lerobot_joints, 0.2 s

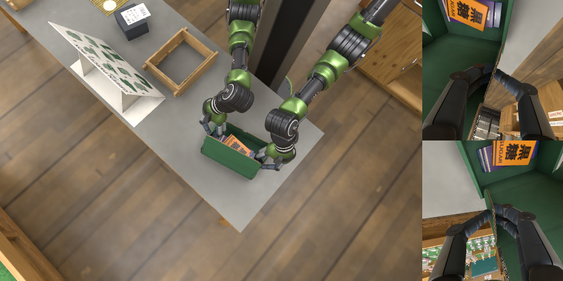R joints -1 0 103 -34 -102 -59, 513 -276 187, 38 1 -93, 48 86 20, 0, tips 0 -9 144, 12 5 145, -12 5 146. L joints -34 25 70 -32 -85 -70, 604 -86 186, 22 -30 -93, 38 90 -20, 0, tips 0 8 145, 12 -5 145, -12 -10 145. Torso joints 801. Base. Camera 831 -288 1167, -29 1 -96, -12 99 5
{"right_j1.pos": -0.7, "right_j2.pos": -0.2, "right_j3.pos": 103.3, "right_j4.pos": -34.0, "right_j5.pos": -102.3, "right_j6.pos": -59.2, "right_grip.pos": 0, "right_thumb_x.pos": 0.0, "right_thumb_y.pos": -9.3, "right_thumb_z.pos": 144.2, "right_index_x.pos": 11.5, "right_index_y.pos": 5.2, "right_index_z.pos": 145.1, "right_middle_x.pos": -11.5, "right_middle_y.pos": 5.3, "right_middle_z.pos": 145.5, "left_j1.pos": -34.3, "left_j2.pos": 24.9, "left_j3.pos": 69.8, "left_j4.pos": -31.8, "left_j5.pos": -85.3, "left_j6.pos": -70.2, "left_grip.pos": 0, "left_thumb_x.pos": 0.0, "left_thumb_y.pos": 7.8, "left_thumb_z.pos": 144.7, "left_index_x.pos": 11.5, "left_index_y.pos": -4.6, "left_index_z.pos": 145.1, "left_middle_x.pos": -11.5, "left_middle_y.pos": -9.9, "left_middle_z.pos": 145.4, "t1.pos": 800.8, "forward.pos": 0.0, "left.pos": 0.0, "turn_left.pos": 0.0}

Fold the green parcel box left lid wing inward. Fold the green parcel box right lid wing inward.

{"right_j1.pos": -5.3, "right_j2.pos": -5.8, "right_j3.pos": 105.9, "right_j4.pos": -36.2, "right_j5.pos": -99.0, "right_j6.pos": -45.9, "right_grip.pos": 0, "right_thumb_x.pos": 0.0, "right_thumb_y.pos": 5.9, "right_thumb_z.pos": 136.6, "right_index_x.pos": 11.5, "right_index_y.pos": -6.7, "right_index_z.pos": 139.3, "right_middle_x.pos": -11.5, "right_middle_y.pos": -5.6, "right_middle_z.pos": 140.0, "left_j1.pos": -36.1, "left_j2.pos": 17.7, "left_j3.pos": 77.1, "left_j4.pos": -33.7, "left_j5.pos": -82.5, "left_j6.pos": -60.0, "left_grip.pos": 0, "left_thumb_x.pos": 0.0, "left_thumb_y.pos": -9.4, "left_thumb_z.pos": 136.1, "left_index_x.pos": 11.5, "left_index_y.pos": 5.4, "left_index_z.pos": 140.7, "left_middle_x.pos": -11.5, "left_middle_y.pos": 1.1, "left_middle_z.pos": 140.6, "t1.pos": 800.7, "forward.pos": 0.0, "left.pos": 0.0, "turn_left.pos": 0.0}
